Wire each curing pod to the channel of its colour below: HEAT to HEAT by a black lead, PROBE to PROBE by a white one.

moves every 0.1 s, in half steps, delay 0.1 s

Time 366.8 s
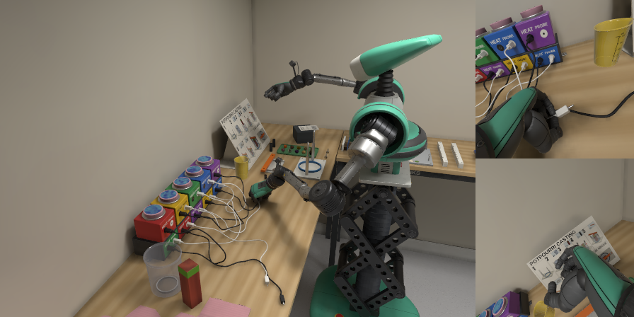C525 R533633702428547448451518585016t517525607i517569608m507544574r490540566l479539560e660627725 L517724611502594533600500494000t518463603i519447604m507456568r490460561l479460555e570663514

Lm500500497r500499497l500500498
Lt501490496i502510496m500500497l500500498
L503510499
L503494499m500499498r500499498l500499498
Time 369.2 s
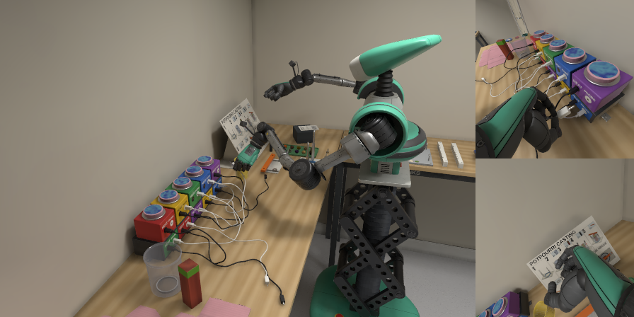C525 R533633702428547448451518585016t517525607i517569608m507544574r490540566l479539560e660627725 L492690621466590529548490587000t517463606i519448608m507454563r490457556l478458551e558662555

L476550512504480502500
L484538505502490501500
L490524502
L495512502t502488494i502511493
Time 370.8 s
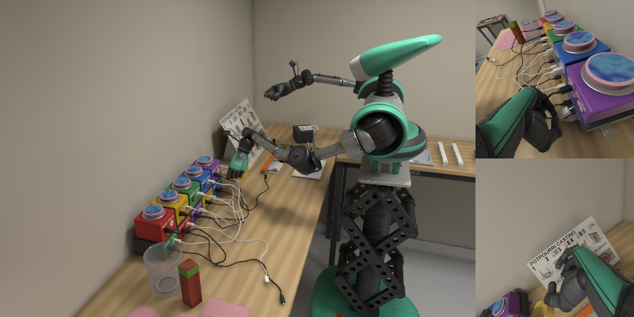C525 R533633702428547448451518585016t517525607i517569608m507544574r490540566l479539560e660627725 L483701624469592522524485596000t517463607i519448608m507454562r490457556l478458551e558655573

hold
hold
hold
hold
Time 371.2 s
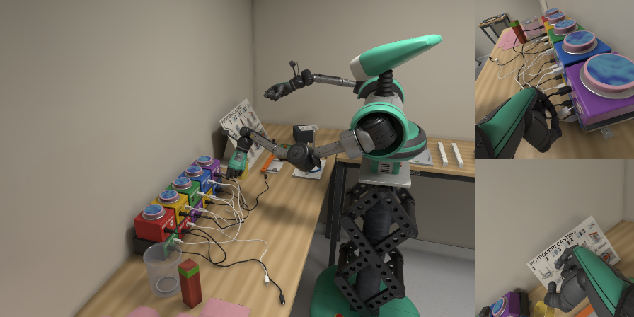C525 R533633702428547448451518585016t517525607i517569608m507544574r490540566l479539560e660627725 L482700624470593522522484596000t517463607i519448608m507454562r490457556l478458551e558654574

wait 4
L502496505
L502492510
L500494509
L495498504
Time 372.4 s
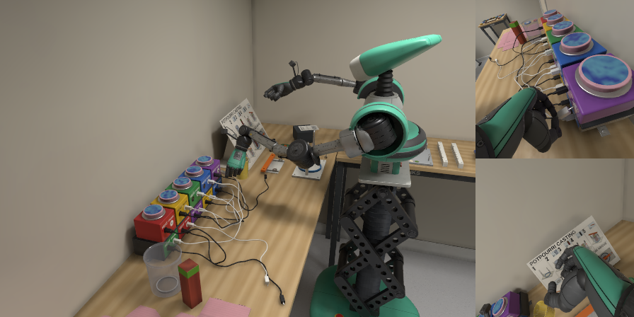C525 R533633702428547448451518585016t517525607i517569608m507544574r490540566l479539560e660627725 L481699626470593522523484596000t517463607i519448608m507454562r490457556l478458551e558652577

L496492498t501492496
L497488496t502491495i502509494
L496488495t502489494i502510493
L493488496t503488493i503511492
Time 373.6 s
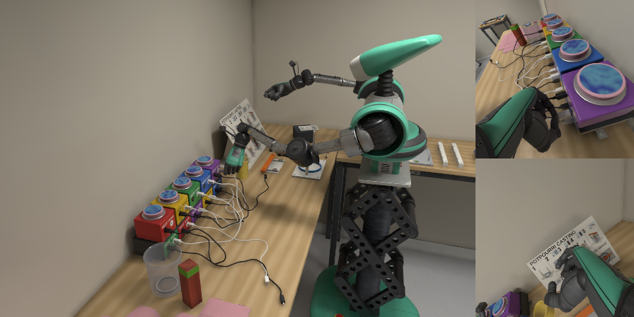C525 R533633702428547448451518585016t517525607i517569608m507544574r490540566l479539560e660627725 L480696625470593522523484596000t516463607i519448609m507454562r490457556l478458551e557650577

hold
hold
hold
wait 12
L493496501
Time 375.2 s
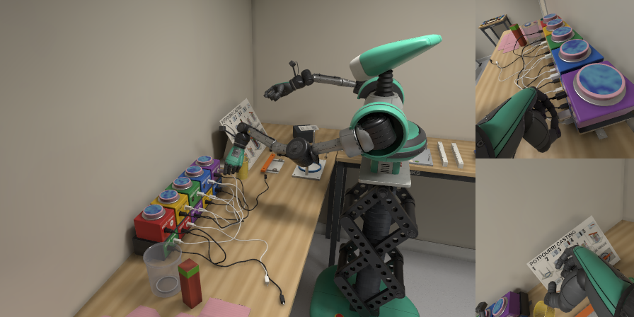C525 R533633702428547448451518585016t517525607i517569608m507544574r490540566l479539560e660627725 L480696625470593522523484596000t516463607i519448609m507454562r490457556l478458551e557650577

L487496503
L486494506
L485496508e497476514
L483498507e496472516
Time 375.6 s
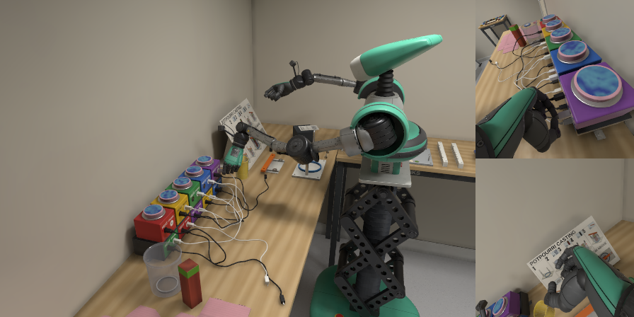C525 R533633702428547448451518585016t517525607i517569608m507544574r490540566l479539560e660627725 L478695626470593522523484596000t515463607i519448609m507454562r490457556l478458551e557648578

L482496509e498474517
hold
L483496507
hold
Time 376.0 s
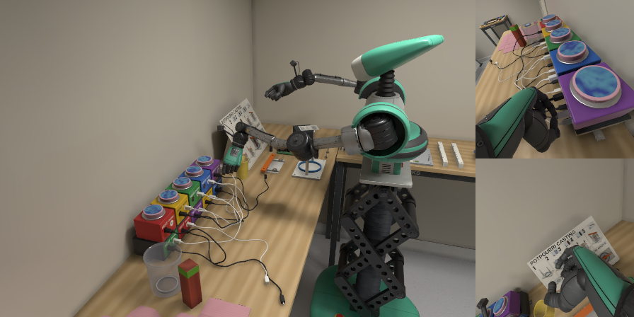C525 R534632702428546448451518585016t517525607i517569608m507544574r490540566l479539560e660627725 L478695626470593522522485596000t514462607i519447609m507454562r490457556l478458551e557645580

hold
hold
L497498501
L510500494
L510500494t504491494i502508493m500501503r500501502l501500501
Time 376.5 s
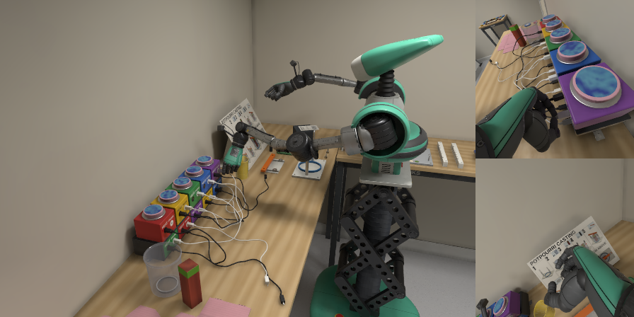C525 R534632702428546448451518585016t517525607i517569608m507544574r490540566l479539560e660627725 L478695626469593522522484596000t515462607i519448609m507454562r490457556l478458551e556646578

L506498496t503494497i501503497m499500504r500503504l501502505
L509488496t502504499i499492499m499501509r500502508l501501506
L515476492500502500500t501510501i498486499m500501505r500501505l501502507
L528462489500510500500t501511501i498485499m500500503
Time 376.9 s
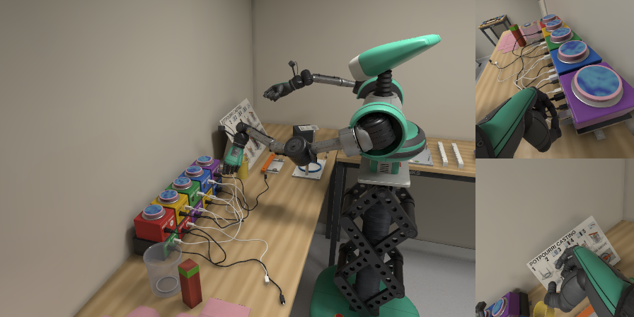C525 R533633703428547448451518585016t517525607i517569608m507544574r490540566l479539560e660627725 L479695626470593522523484596000t517463607i519446608m506455567r490459560l478460555e556648575

L538454492501520503500t500506500i499493500m500500502r500500502
L548458502500528504500m500501504r500500502l500500501
L558464514500534504500t500502499i500499501m500501504r500500502
L564474528500536504500i500498500m500500502r500500502
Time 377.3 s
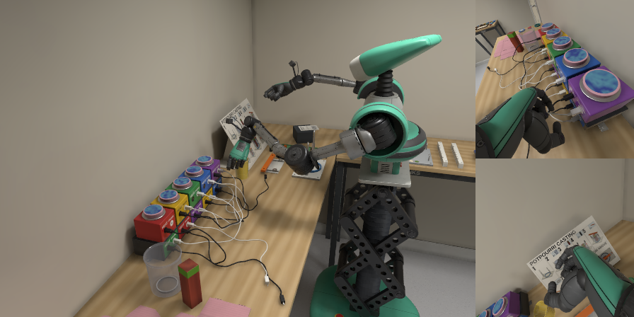C525 R533633702428547448451518585016t517525607i517569608m507544574r490540566l479539560e660627725 L487686625471592526535485592012t518472607i517434607m506456572r490459564l479461559e555653565

L565484535500538504500e502512474
L561492540500538504500e503510481
L559496543500536504500t499501500e504510488
L559500543500536504500
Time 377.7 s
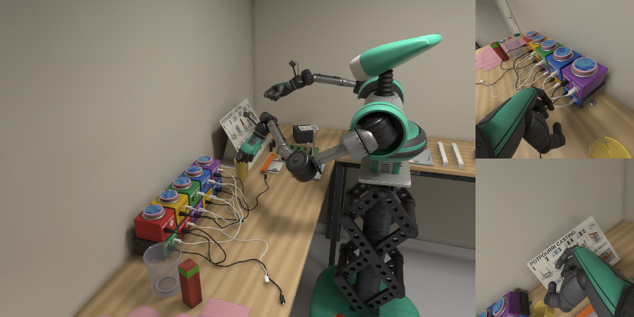C525 R533633702428546448451518585016t517525607i517569608m507544574r490540566l479539560e660627725 L500682632476591533560487579015t518474606i517432608m506456574r490459566l479461559e555656559

L559500543500536504500
L558506545502536505500
L556512544502536505500
L552526540500538504500
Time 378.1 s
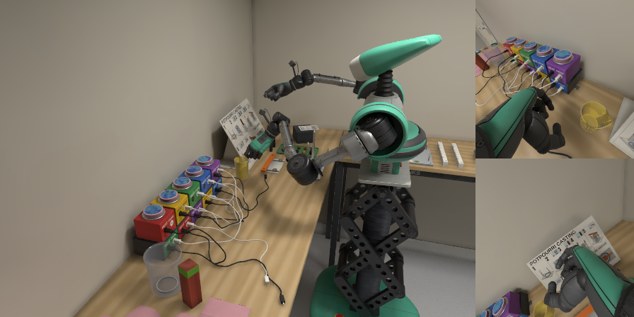C525 R533633702428547448451518585016t517525607i517569608m507544574r490540566l479539560e660627725 L513683642482590539579490560016t517475606i517432607m506456574r490459566l479461559e557659558

L547538535500538504500
L536552527502536505500e507514477
L526564520502536505500e506512470
L514570512501536503500e507514465
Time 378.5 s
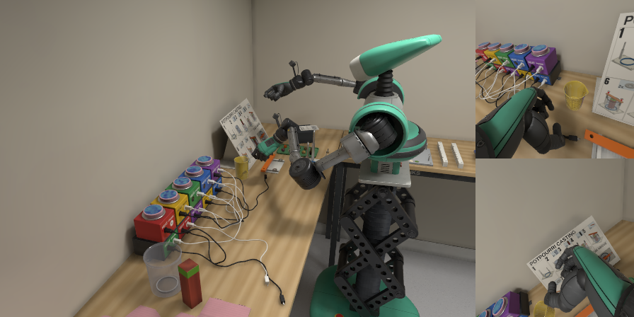C525 R533633702428547448451518585016t517525607i517569608m507544574r490540566l479539560e660627725 L523691650489590543593494536016t517475606i517432607m506456574r490459566l479461559e558662555

L504572505501536503500e508514462
L500576500502536505500e508512462
L498572499502536505500e507508465
L499568497500528504500e507510477
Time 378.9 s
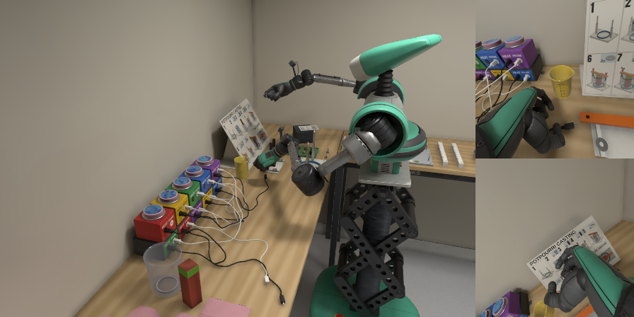C525 R533633702428547448451518585016t517525607i517569608m507544574r490540566l479539560e660627725 L525706652499589545599497510016t517475606i517432607m506456574r490459566l479461559e560665548

L499560497501520503500e507510486
L498544499
L498528499502504501500
L500512500
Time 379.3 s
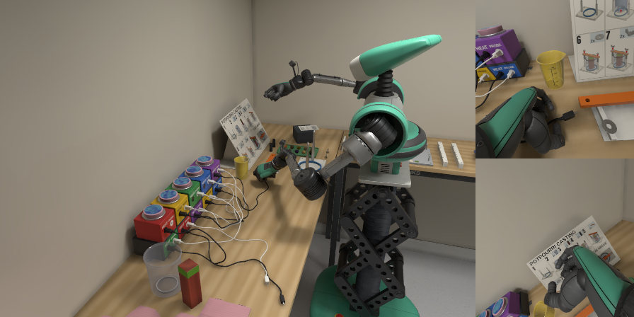C525 R533633702428547448451518585016t517525607i517569608m507544574r490540566l479539560e660627725 L525719652504590544600499494016t517475606i517432607m506456574r490459566l479461559e562667545

hold
hold
hold
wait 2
L499506506t500497500i500503500
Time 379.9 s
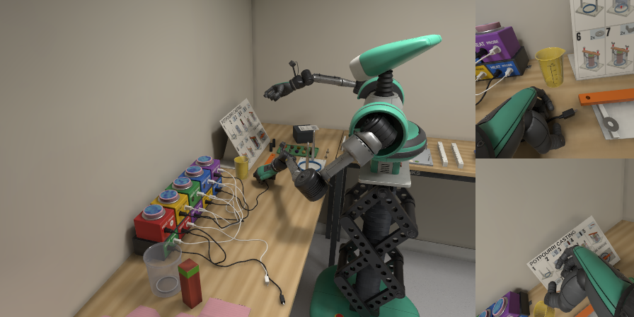C525 R533633702428547448451518585016t517525607i517569608m507544574r490540566l479539560e660627725 L525721652504589545600499493016t517475606i517432607m506456574r490459566l479461559e562668544

L501510512500498500500t500495500i500505500
L501512512
L500512509i500503500
L501512507
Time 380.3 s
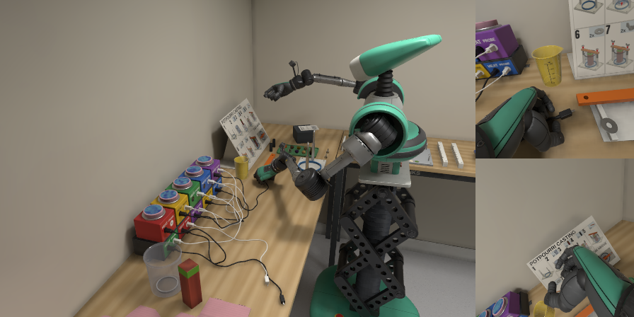C525 R533633702428547448451518585016t517525607i517569608m507544574r490540566l479539560e660627725 L525723654504589545600499494009t517470606i518436608m506456574r490459566l479461559e563668547

L501514503498498499500t501500499i501503499r500500499
L500516500t501495498i501508497m500500497r500500497l500500498
L502518501t501490496i502512495l501500497
Lt501489496i502511496m500500497r500500497
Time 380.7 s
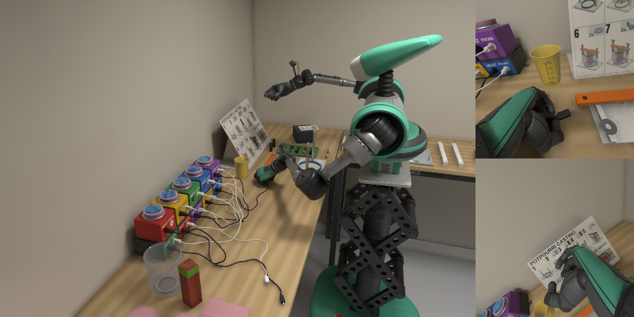C525 R533633702428547448451518585016t517525607i517569608m507544574r490540566l479539560e660627725 L525724655503589545600499495004t518467604i519441605m506456572r490459564l478461558e563669548

Lt500491498i501508498m500500497r500500497l501499497
Lm500500497
Lt500492498i501507498m500500497r500500497l500500498
Lt500492497i501508497m500500497r500500497l500500498
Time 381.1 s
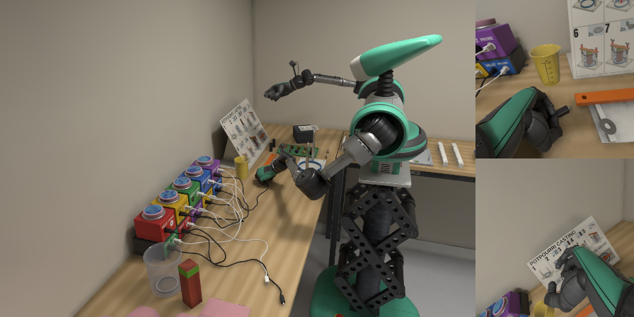C525 R533633702428547448451518585016t517525607i517569608m507544574r490540566l479539560e660627725 L525724655503589545600499495000t519462603i519446604m506456568r490459561l479460555e563669549

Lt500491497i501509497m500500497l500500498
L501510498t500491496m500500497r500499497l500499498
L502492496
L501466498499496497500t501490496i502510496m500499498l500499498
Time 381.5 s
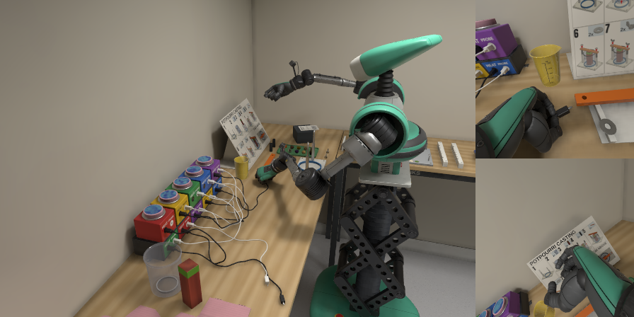C525 R533633702428547448451518585016t517525607i517569608m507544574r490540566l479539560e660627725 L525723655503589545600499495000t519462604i519446606m506456565r490459558l479460552e563669548

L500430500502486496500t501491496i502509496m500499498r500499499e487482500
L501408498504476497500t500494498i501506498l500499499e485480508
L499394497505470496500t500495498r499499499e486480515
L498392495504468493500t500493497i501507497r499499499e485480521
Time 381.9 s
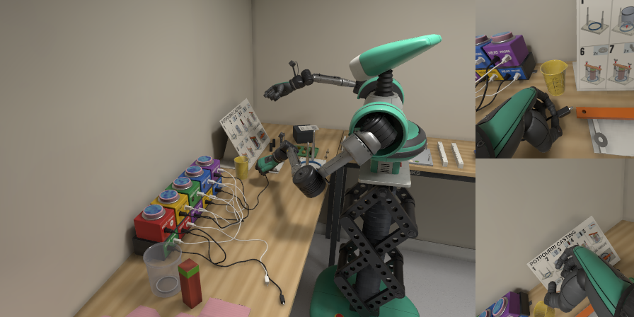C525 R533633702428547448451518585016t517525607i517569608m507544574r490540566l479539560e660627725 L525708655499589547600497507000t518462606i519447607m506455563r490458556l478459551e561666548

L489394481504466493500t501491495i502508495e485478517
L478404464503466495500t501489494i502510494e484478505
L462424442503466495500t501488493i500511493
L451448424504466493500t502487493i500511493
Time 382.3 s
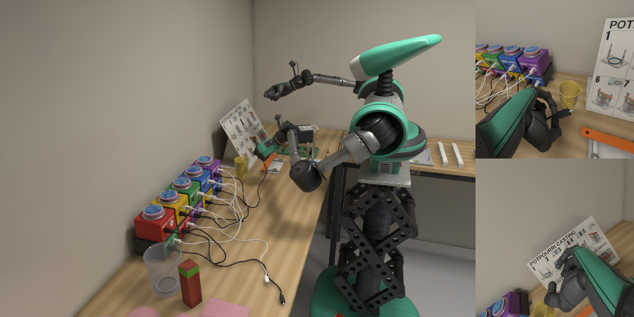C525 R533633702428547448451518585016t517525607i517569608m507544574r490540566l479539560e660627725 L522687649491587548595492531000t517462606i520447607m506455563r490457556l478458551e558662551

L443474413504466493500
L441492409503468495500e499492450
L441498409503468495500t502489494i502510494e500492448
L441500409504466493500t501493496i501507496e502494452
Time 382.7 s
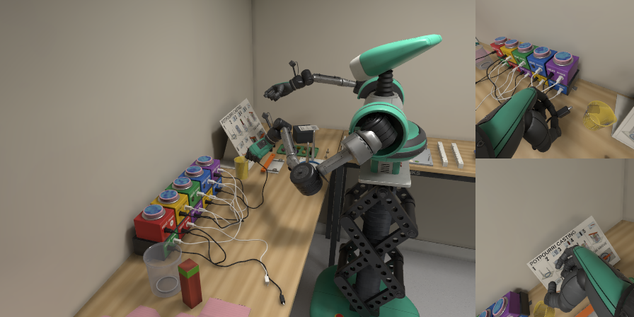C525 R533633702428547448451518585016t517525607i517569608m507544574r490540566l479539560e660627725 L510682630484586548584487553000t517462606i519447607m506455563r490457556l478458551e557660542

L441502409504466493500t501494497i501506497e504494457
L441498409503468495500e505492460
L441500409503468495500e503490463
L441504409503466495500
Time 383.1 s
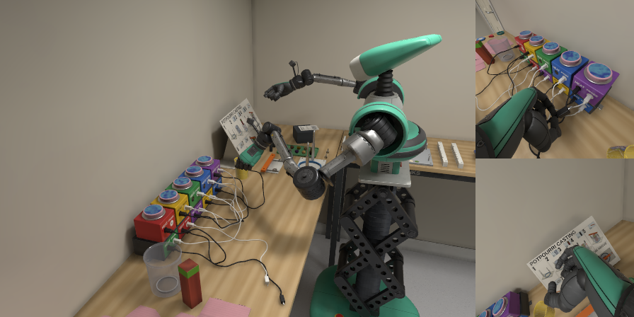C525 R533633702428547448451518585016t517525607i517569608m507544574r490540566l479539560e660627725 L497682611476586546568481571000t517462606i519447608m506455563r490457556l478458551e558659532

L436510414503466495500
L434520422503468495500
L434540440503468495500
L437556461503470495500
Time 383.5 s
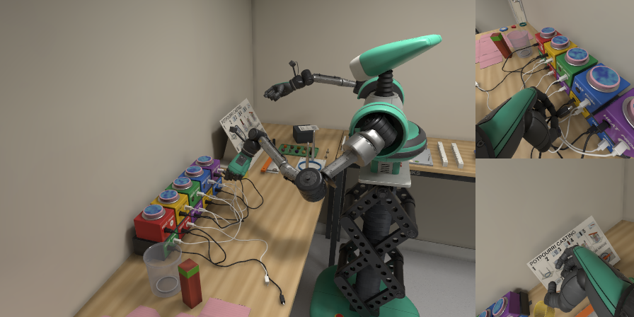C525 R533633702428547448451518585016t517525607i517569608m507544574r490540566l479539560e660627725 L483685592469586541547476585000t517462606i519447608m506455563r490457556l478458551e559658527

L450560484502476496500t502492496i502508496
L466554501501484498500t502491495i502509495e493502532
L478540507t502489494i502510493
L486524506t502487493i500511493
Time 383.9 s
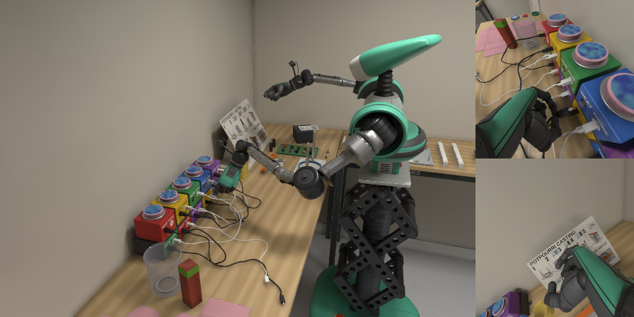C525 R533633702428547448451518585016t517525607i517569608m507544574r490540566l479539560e660627725 L473697589466586537533474591000t517462606i522448608m506455563r490457556l478458551e558659533

L495512504t501489494i500510494
Lt501493496i501507496
Lt501494497i501506496
hold
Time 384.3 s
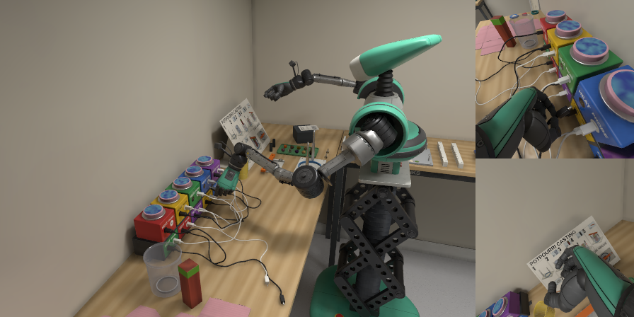C525 R533633702428547448451518585016t517525607i517569608m507544574r490540566l479539560e660627725 L472700589466586537533474591000t517462606i519447608m506455563r490457556l478458551e558659535

hold
L496496500497504492500
L491492500494506486500
L487488503493508483500
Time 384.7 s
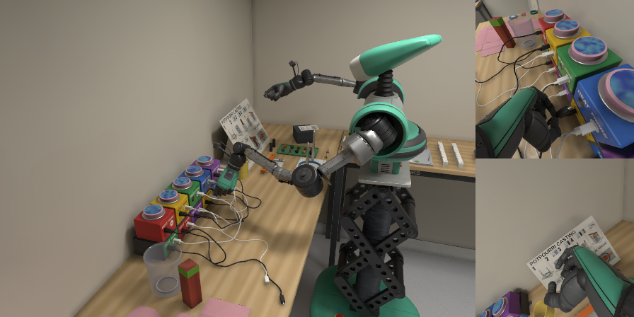C525 R533633702428547448451518585016t517525607i517569608m507544574r490540566l479539560e660627725 L472699589470588537534474590000t517462606i519447608m506455563r490457556l478458551e557659536

L489490503492508480500
L490490502492508480500
L491492500493508483500
L494494499496506491500
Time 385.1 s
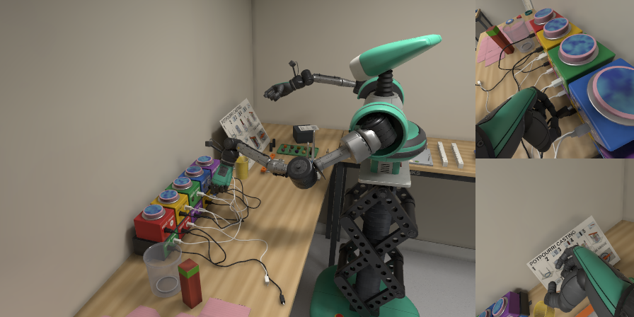C525 R533633702428547448451518585016t517525607i517569608m507544574r490540566l479539560e660627725 L470698590484593533535474590000t517462606i519447608m506455563r490457556l478458551e553654542

L498496499
hold
hold
L496500503
L492502503
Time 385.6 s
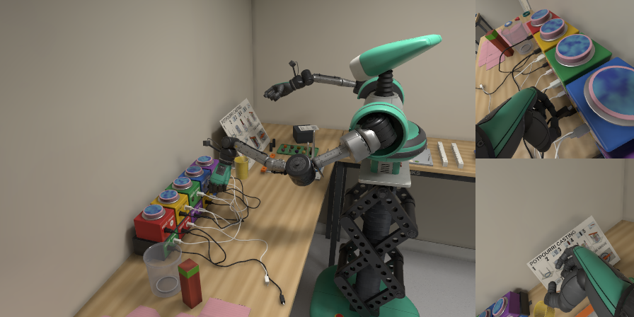C525 R533633702428547448451518585016t517525607i517569608m507544574r490540566l479539560e660627725 L469697590487594532536474590000t517462606i519447608m506455563r490457556l478458551e552652544

L489500503
L489498503
L492498503
L494498504t502493497i502507496
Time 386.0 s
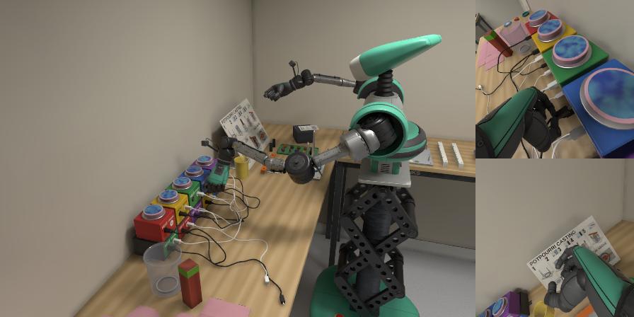C525 R533633702428547448451518585016t517525607i517569608m507544574r490540566l479539560e660627725 L468697590488594532536474590000t516462606i519447608m506455563r490457556l478458551e552651547

L495494502t502491496i502508495
L495490502t502490495i502510494
L494488504t502489494i501511493
L495488506t502488493i501513492
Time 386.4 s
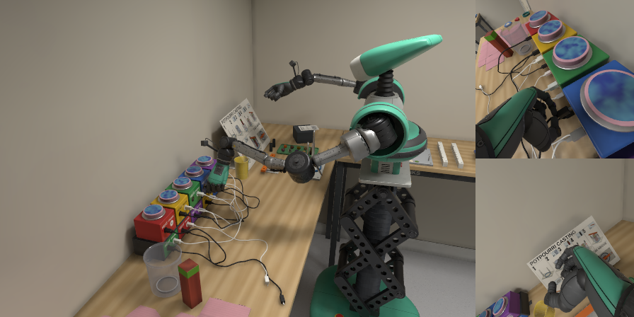C525 R533633702428547448451518585016t517525607i517569608m507544574r490540566l479539560e660627725 L467697590488594532536474590000t517462606i520446609m506455563r490457556l478458551e551651547

L495490504t503486492i503514491
L493492505
Li503514490
hold
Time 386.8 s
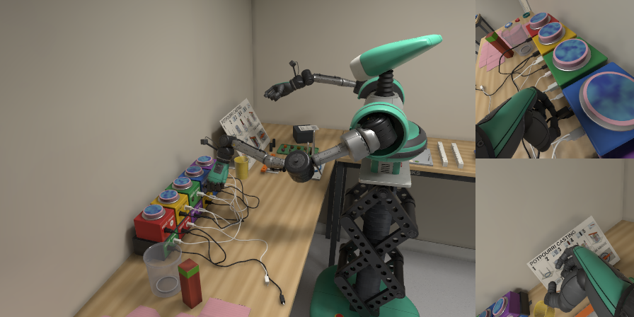C525 R533633702428547448451518585016t517525607i517569608m507544574r490540566l479539560e660627725 L467696590488594532536474590000t516461606i519446609m506455563r490457556l478458551e551650547

hold
L488496505
L486496506
L483494507
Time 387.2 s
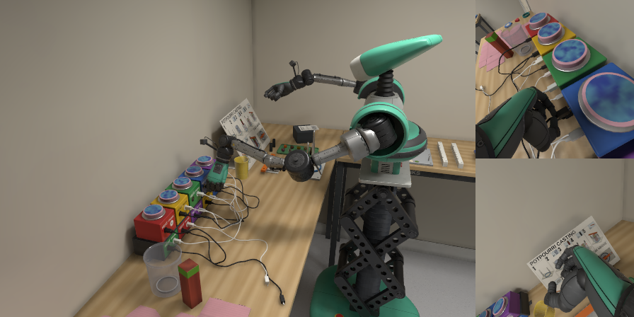C525 R533633702428547448451518585016t517525607i517569608m507544574r490540566l479539560e660627725 L467696590488594532535474590000t515461606i519446609m506455563r490457556l478458551e551650548

L481494511
L478496511
L481498511
hold
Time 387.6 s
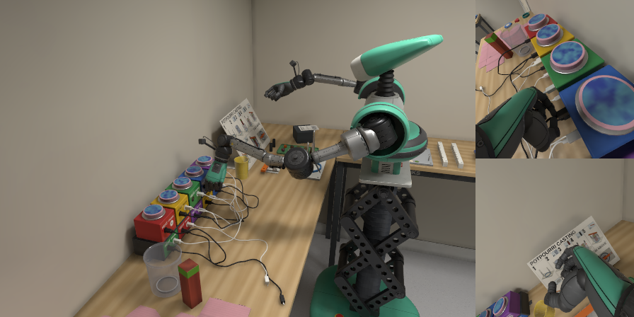C525 R534632702428546448451518585016t517525607i517569608m507544574r490540566l479539560e660627725 L465695591488594532535474590000t515461606i519446609m506455563r490457556l478458551e551648550

hold
L482498509
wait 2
L497500501
L510500494
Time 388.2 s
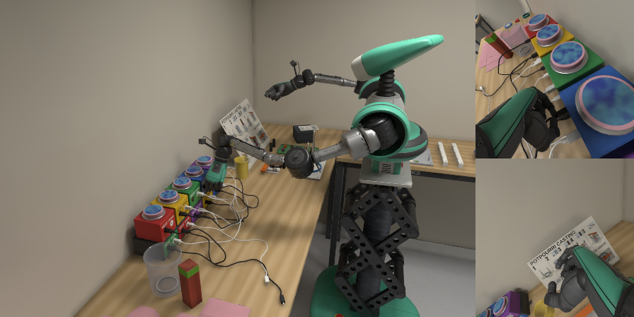C525 R534632702428546448451518585016t517525607i517569608m507544574r490540566l479539560e660627725 L465695591488594532535474590000t515461606i519446609m506455563r490457556l478458551e550648551

L509500496t503492495i502509493m500500503r500501502l500501501
Lt502496498i501503497m500501506r500502507l501501503
L507488495t501506501i499493499m500501510r500502506l501502507
L514474489t501511501i499488499l501501505
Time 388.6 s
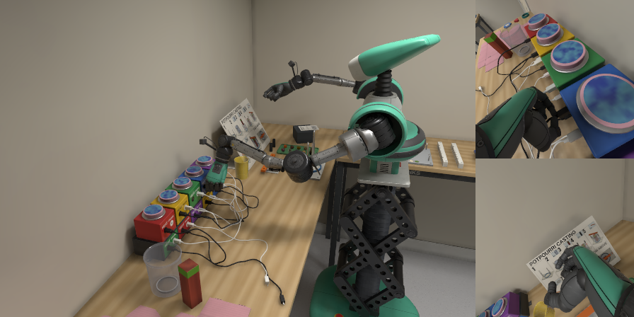C525 R532633703428547448451518585016t517525607i517569608m507544574r490540566l479539560e660627725 L466696590488594532536474590000t517461606i519446609m506456565r490459558l478459552e551650547

L521458481505506507500t500512501i498487499m500500505r500500502l500501502
L527448478513514514500t500506500i499494500r500500502l500500502e513510417
L531440478518518518500t500501499m500500501
L533436483519522521500t500502499i500498500r500500502
